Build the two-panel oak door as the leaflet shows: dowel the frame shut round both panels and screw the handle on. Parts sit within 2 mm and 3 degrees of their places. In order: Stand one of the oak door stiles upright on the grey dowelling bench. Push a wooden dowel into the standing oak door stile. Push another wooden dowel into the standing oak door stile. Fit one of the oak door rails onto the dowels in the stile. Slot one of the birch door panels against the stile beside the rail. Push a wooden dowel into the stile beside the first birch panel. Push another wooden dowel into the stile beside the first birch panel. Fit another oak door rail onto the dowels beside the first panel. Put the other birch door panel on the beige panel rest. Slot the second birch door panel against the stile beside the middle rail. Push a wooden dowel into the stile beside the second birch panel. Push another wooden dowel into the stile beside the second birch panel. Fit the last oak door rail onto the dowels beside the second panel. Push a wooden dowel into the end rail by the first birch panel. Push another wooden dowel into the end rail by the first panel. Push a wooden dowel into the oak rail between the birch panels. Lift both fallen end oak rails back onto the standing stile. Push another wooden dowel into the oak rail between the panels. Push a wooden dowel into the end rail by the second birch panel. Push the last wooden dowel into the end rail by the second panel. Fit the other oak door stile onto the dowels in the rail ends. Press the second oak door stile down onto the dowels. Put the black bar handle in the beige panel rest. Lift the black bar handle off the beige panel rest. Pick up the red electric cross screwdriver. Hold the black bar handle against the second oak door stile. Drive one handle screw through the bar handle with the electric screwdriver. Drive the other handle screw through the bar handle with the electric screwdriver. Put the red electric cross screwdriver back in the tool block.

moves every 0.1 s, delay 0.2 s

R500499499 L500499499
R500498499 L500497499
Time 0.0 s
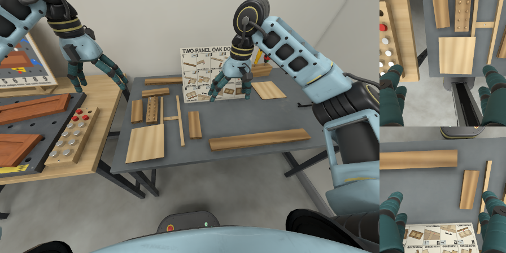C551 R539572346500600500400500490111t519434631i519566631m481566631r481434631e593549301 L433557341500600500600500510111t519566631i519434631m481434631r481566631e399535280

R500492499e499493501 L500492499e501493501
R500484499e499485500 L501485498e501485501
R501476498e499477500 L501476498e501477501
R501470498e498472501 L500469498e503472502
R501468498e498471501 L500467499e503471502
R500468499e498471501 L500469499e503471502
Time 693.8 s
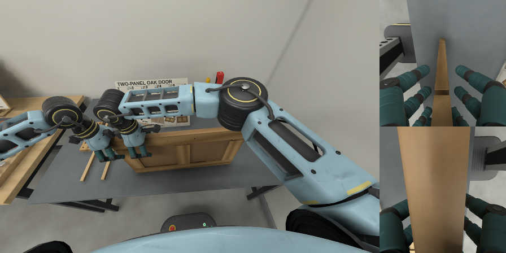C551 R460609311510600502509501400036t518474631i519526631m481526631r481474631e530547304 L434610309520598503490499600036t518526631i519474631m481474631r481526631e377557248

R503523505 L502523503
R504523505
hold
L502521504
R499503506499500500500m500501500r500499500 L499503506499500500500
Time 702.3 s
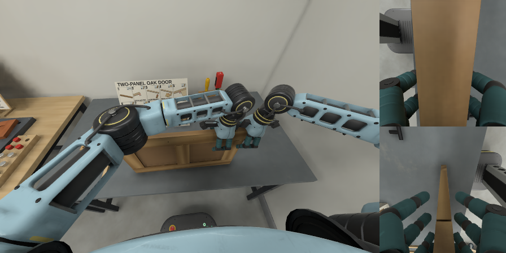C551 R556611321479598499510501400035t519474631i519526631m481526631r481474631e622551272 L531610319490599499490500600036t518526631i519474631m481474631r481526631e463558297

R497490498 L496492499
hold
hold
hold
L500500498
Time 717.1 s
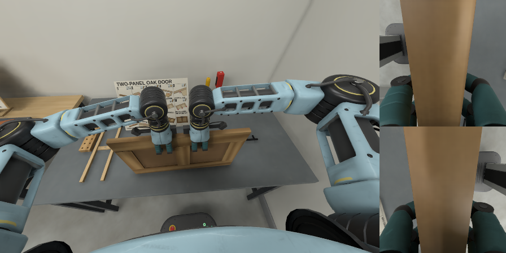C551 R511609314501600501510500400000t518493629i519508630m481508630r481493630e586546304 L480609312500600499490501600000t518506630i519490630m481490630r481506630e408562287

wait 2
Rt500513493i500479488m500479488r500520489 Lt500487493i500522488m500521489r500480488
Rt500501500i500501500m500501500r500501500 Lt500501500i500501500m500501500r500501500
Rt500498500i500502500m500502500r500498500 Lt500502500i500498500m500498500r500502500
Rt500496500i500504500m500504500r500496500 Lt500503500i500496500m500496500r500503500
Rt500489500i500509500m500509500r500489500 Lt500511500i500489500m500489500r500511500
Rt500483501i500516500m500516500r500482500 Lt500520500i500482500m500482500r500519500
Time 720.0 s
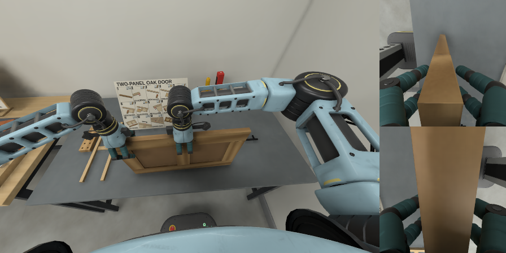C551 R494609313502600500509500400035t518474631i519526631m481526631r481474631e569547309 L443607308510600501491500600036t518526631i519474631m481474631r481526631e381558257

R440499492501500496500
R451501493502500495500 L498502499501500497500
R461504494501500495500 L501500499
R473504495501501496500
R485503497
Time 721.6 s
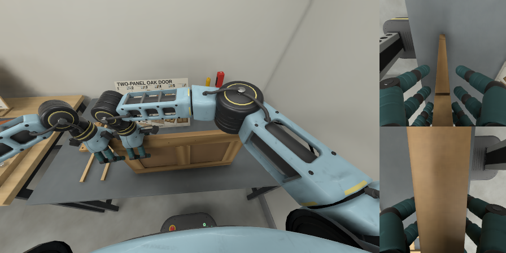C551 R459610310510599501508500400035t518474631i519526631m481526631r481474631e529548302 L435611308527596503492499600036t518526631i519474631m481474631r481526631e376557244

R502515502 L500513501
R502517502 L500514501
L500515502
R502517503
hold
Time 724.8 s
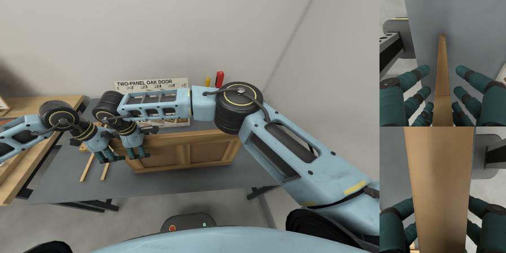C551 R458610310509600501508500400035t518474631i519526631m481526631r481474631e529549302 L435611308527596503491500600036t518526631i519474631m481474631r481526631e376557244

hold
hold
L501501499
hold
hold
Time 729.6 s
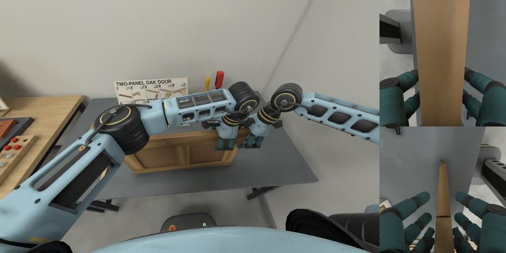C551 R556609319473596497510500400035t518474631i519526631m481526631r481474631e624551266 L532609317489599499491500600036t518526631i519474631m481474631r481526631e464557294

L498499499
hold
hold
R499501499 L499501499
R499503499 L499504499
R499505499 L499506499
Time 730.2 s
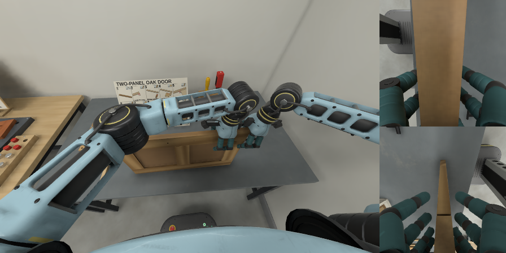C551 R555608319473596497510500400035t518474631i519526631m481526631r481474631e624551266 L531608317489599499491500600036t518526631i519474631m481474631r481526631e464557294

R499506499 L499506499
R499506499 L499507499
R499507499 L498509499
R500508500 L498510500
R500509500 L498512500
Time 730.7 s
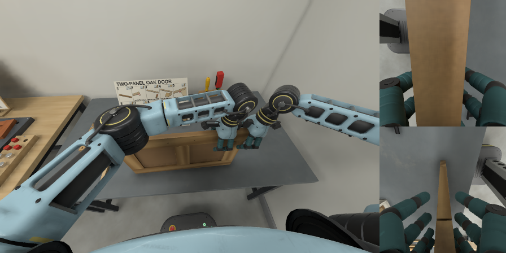C551 R555610320473596498510500400035t518474631i519526631m481526631r481474631e624551267 L532610317490600499491500600036t518526631i519474631m481474631r481526631e464558295

R499509501 L498512501
hold
hold
R499511502 L498514502
R499513502 L497515502
R499516501 L497517502
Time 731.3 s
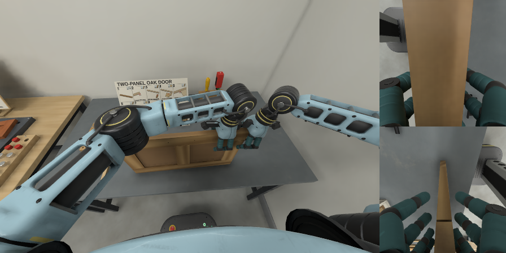C551 R556611320473596498510501400035t518474631i519526631m481526631r481474631e624551268 L532610318491600499491500600036t518526631i519474631m481474631r481526631e464559296

R500518501 L497518502
hold
R499518503
hold
hold
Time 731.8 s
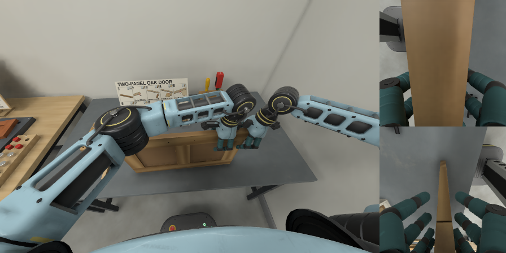C551 R556611321473596499510501400035t518474631i519526631m481526631r481474631e624552270 L532611319492600500491500600036t518526631i519474631m481474631r481526631e465559297

hold
hold
L497518503
hold
R499518503
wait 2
R499519502 L497519503
hold
R499520503
L497519504
hold
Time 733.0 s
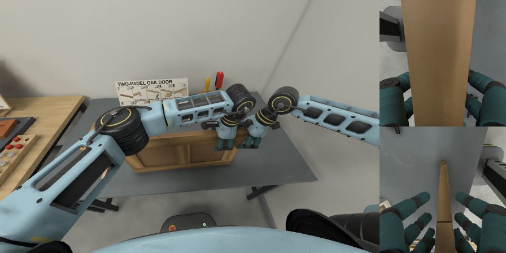C551 R556611321473596499510502400035t518474631i519526631m481526631r481474631e624552270 L533611319492600499490500600036t518526631i519474631m481474631r481526631e465559297

hold
hold
L497519503
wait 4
R499520502 L497520504
hold
hold
R499520503
hold
L497520503
hold
hold
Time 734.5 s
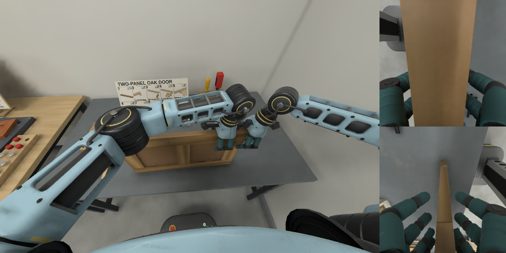C551 R556612322473596499510502400035t518474631i519526631m481526631r481474631e624552270 L533611319492600499490500600036t518526631i519474631m481474631r481526631e465559297

R499513502 L497513503
R499505502 L497506503
R499498501 L497498503
R499491500 L498493501
R499491498 L498492499
hold
R498496496
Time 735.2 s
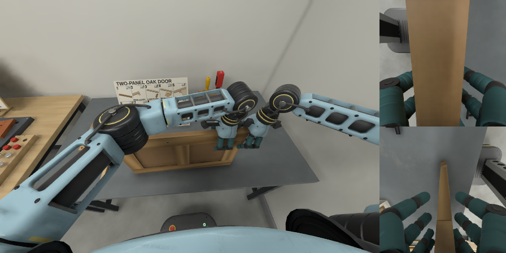C551 R555609319473596497510500400035t518474631i519526631m481526631r481474631e624551266 L531608317490599499490501600036t518526631i519474631m481474631r481526631e464557293

hold
hold
hold
L499501499
hold
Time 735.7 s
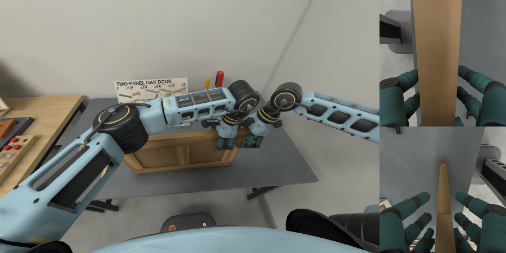C551 R555608319473596497510500400035t518474631i519526631m481526631r481474631e624551266 L531608317489599499491500600036t518526631i519474631m481474631r481526631e464557294

R499502498 L499501497
hold
hold
hold
hold
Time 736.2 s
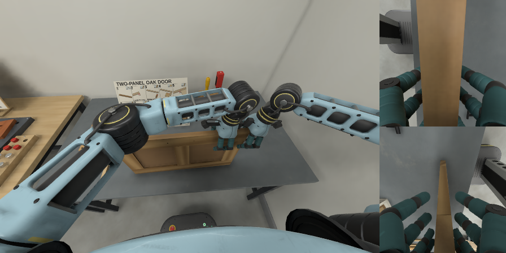C551 R555609319473596497510500400035t518474631i519526631m481526631r481474631e624551266 L531608317489599499491500600036t518526631i519474631m481474631r481526631e464557294

R502482499 L495482498e497486502
R505463499e501495498 L492463498e494470503
R507448499e502489495 L490448498e493458502
R508444499 L489445498e494453500
R508443499 L489444497e494450496
R508447500 L489447498e496454494
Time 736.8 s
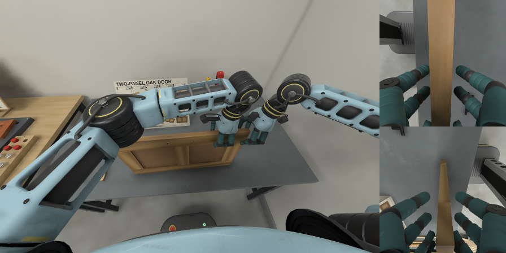C551 R557597319473596498509500400035t518474631i519526631m481526631r481474631e624548265 L529596316489599499491500600036t518526631i519474631m481474631r481526631e461546295

R505462499 L492462498e498468494
hold
R500493499 L498493498
hold
L499500499
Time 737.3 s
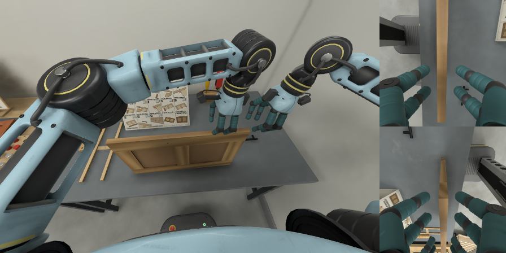C551 R560580319473596498510500400035t518474631i519526631m481526631r481474631e624546265 L526580316489599499491500600036t518526631i519474631m481474631r481526631e460533293

hold
hold
hold
R498499498
hold
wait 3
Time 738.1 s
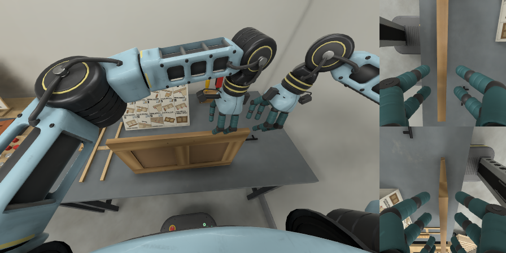C551 R560580319473596497510500400035t518474631i519526631m481526631r481474631e624545265 L526580316489599499491500600036t518526631i519474631m481474631r481526631e460533293

Lt500506502i500494502m500494502r500506502
Lt500519503i500481503m500482503r500519503
Lt500529502i500469502m500469502r500532502
Lt500529499i500467498m500467498r500534498
Lt500522497i500476497m500476497
Lr500513497
Lm500494499
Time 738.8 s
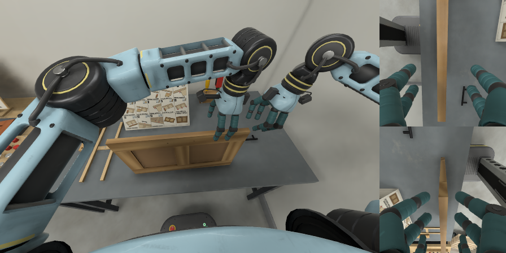C551 R560580319473596497510500400035t518474631i519526631m481526631r481474631e624545265 L526580316489599499491500600090t518554634i519447634m481447634r481553634e460533293

hold
R499498499 L499498499t500495500i500505500m500506500r500494500
R499491499 L499491499t500488500i500511500m500512500r500488500
R497484498501498499500 L496484499500502500500t500488500i500511500r500488500e500488496
R485485492501489496500 L480485501500514500500t500489499i500510499m500510499r500489499e482485499
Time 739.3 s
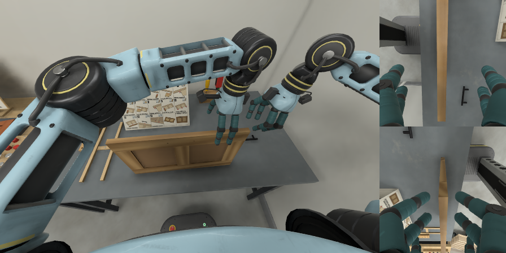C551 R560579319473596497510500400035t518474631i519526631m481526631r481474631e624545266 L526579316489599499491500600104t518560631i519439632m481440632r481560631e460532293

R471489485502479492500 L462491504500527499500t500489499i500510499m500510499r500489499e461490504
R460494480503471490500 L447497507499537498500t500488493i500510498m500511497r500489495e446497506
R456496479504467489500 L441499508499541498500t500486486i500511491m500512490r500487488
R456497478505467489500e474484535 L440500508499543498500t500484483i500514486m500516485r500482483
R458497477506466490500e470481534 L442500508499543499500t500487487i500516484m500516484r500485485
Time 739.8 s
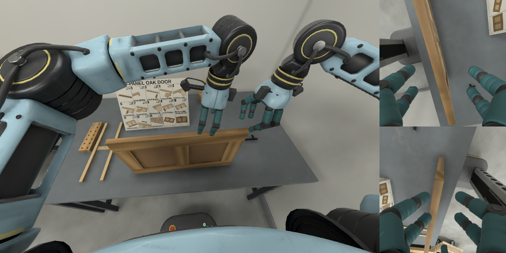C551 R550575315483598495533501406035t518474631i519526631m481526631r481474631e620542273 L514575318491600502521500598071t518542627i519454630m481455630r481544629e449529294

R459498476507467490500 L443500507499543499500t500490491i500513486m500512487r500489488
R461498477506468491500 L443500507498543499500t500491495i500510490m500509491r500492493
R472498484505478494500 L442500508498543499500t500498498i500508494m500508495r500492496
R484499491502488497500 L441499509498542500500t500497499i500507497m500504498r500498498
L442500509498542500500t500497500i500503499m500502499r500497499
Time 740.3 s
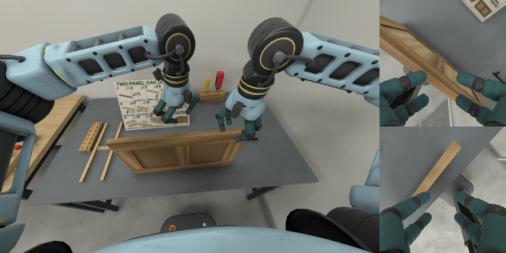C551 R534574306500600499573499432035t518474631i519526631m481526631r481474631e608535287 L491575322496600505575500566033t518523610i519474611m481474611r481525610e425532293

L443499508498542500500t500499499i500501499m500501499
L444500508498543500500t500498499i500504498m500506498r500494498
L443500508498543501500t500499500i500501500m500501500r500499500
L443500508498543501500t500497499i500504498m500503498r500497498
L443500508498543501500t500500501i500500501m500500501r500501501
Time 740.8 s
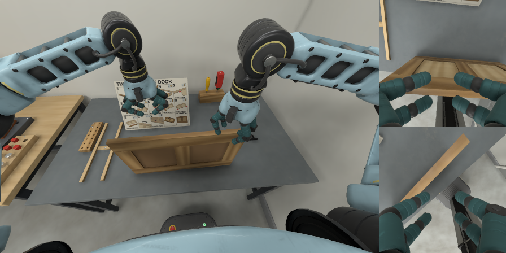C551 R532574305501600500578499437035t518474631i519526631m481526631r481474631e605533290 L464575327500600503600500504024t518520609i519480608m481480609r481519608e403538283

L443500508498543501500
L446499508498540501500i500499501
L462499505499529501500
hold
hold
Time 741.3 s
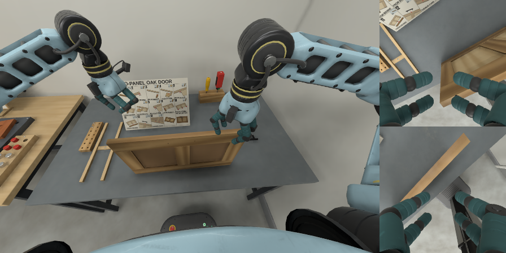C551 R532574305501600500577499437035t518474631i519526631m481526631r481474631e605533290 L443575331501600500587499451024t518520609i519480609m481480609r481520609e394541276

L500500499500501501500
hold
hold
L500499499
hold
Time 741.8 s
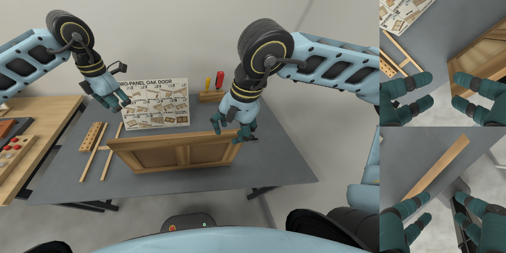C551 R532574305502600500577499437035t518474631i519526631m481526631r481474631e605533290 L440575331500600500583500444024t518520610i519480609m481480610r481520609e393542275

R501499499
hold
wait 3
B501500498
B502498491
B504495480
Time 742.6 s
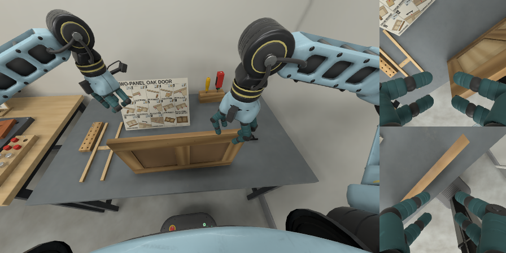C551 R532574305502600500577499437035t518474631i519526631m481526631r481474631e605533290 L440575331500600500583500444024t518520609i519480609m481480610r481520609e393542275

B507492469
R503500500500500501500 B510490459
B512488450
R502500500 B513486442
B514484434
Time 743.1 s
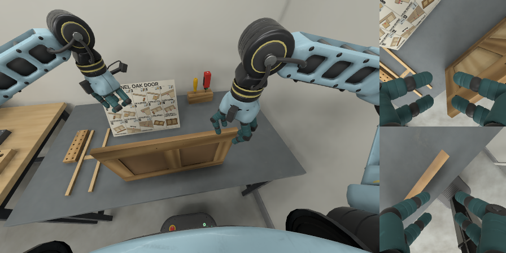C551 R532574305501600500577499437035t518474631i519526631m481526631r481474631e605533290 L440576332500600500583500444024t518520610i519480609m481480610r481520609e393542275

B515483428
B517482424
B518481421
B518480418
B518479418
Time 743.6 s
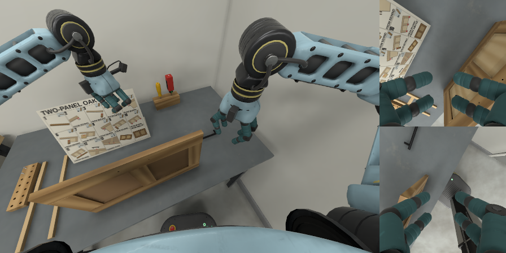C551 R532574305501600500577499437035t518474631i519526631m481526631r481474631e606533290 L440575331500600500583500444024t518520610i519480609m481480610r481520609e393542275

B517480419
B517481422
B516482426
B515483431
B514485438
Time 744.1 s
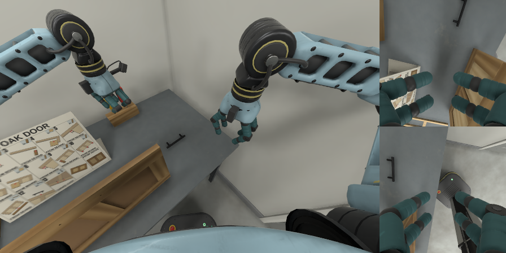C551 R532574305501600500577500437035t518474631i519526631m481526631r481474631e602533291 L440575331500600500583500444024t518520610i519480609m481480610r481520609e390542271

B512487446
B510489455
B508492464
B506494474
B503497485
